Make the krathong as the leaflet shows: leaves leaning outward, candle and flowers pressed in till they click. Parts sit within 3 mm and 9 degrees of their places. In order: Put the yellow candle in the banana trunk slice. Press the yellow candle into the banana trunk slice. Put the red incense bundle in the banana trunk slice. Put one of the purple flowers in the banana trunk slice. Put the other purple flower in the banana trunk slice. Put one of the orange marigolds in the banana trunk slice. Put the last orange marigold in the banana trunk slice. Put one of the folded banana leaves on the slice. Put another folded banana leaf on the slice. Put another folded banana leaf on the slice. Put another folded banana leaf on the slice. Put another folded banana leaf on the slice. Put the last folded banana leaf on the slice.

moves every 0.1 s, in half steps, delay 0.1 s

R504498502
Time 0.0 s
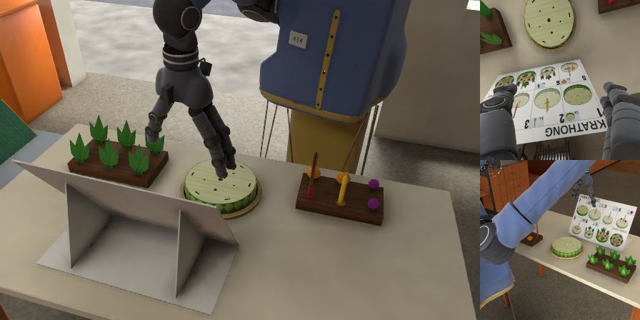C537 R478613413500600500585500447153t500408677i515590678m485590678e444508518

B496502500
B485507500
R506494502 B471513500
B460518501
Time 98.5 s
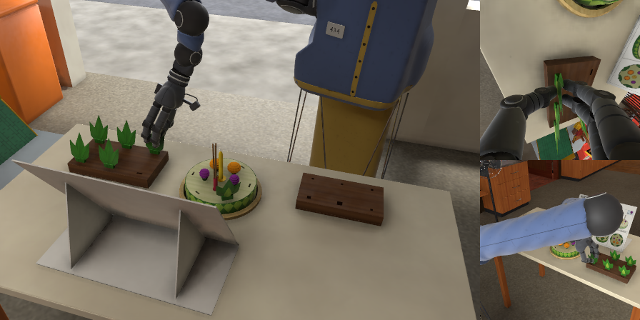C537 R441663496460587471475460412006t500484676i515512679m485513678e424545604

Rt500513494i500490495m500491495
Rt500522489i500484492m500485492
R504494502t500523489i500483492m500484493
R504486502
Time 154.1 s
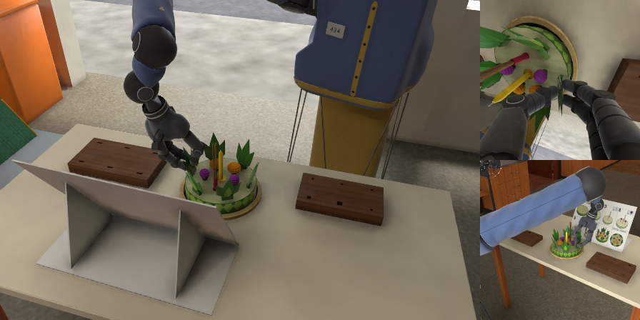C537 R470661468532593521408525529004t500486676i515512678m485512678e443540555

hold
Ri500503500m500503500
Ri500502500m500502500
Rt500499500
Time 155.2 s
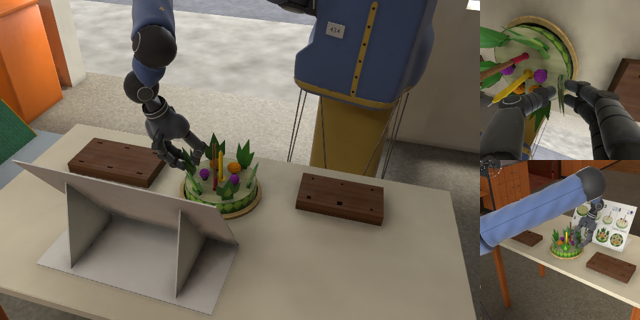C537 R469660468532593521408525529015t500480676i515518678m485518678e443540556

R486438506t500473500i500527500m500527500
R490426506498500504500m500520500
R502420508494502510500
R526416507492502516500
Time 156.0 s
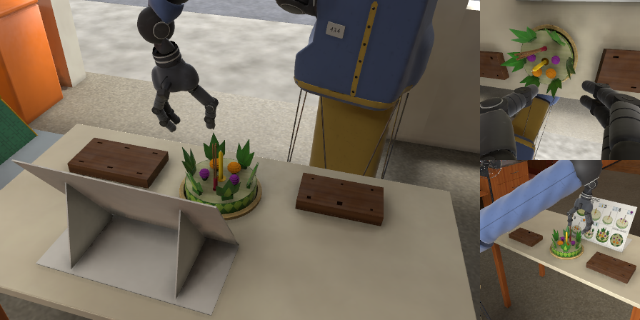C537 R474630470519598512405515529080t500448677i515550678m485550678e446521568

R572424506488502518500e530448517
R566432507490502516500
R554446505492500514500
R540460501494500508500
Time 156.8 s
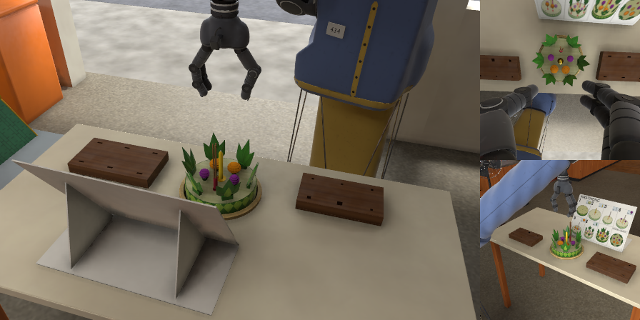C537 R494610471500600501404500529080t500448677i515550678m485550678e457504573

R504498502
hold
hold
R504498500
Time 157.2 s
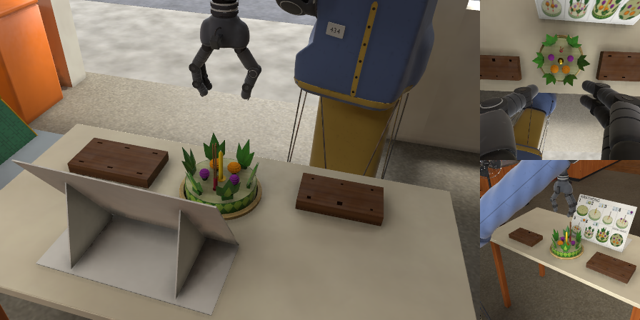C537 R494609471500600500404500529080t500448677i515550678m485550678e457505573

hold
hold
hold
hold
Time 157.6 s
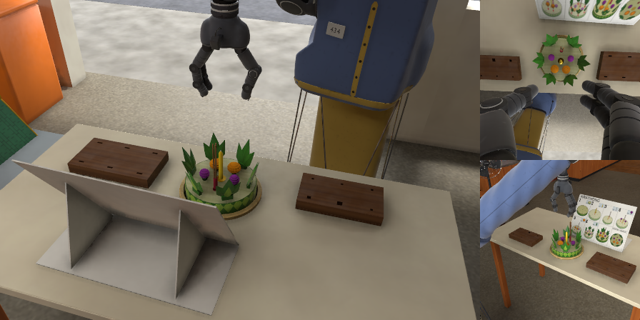C537 R494610471500600501404500529080t500448677i515550678m485550678e457505573

hold
hold
hold
hold
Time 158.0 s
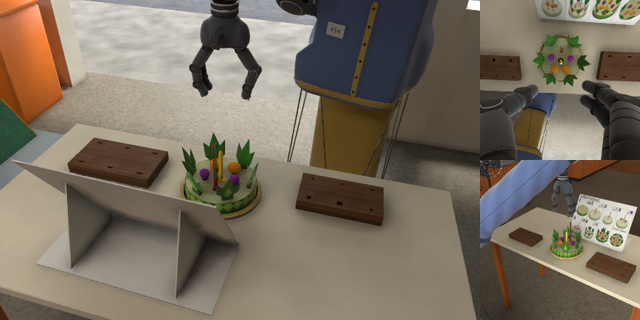C537 R494610471500600501404500529080t500448677i515550678m485550678e457505573

done
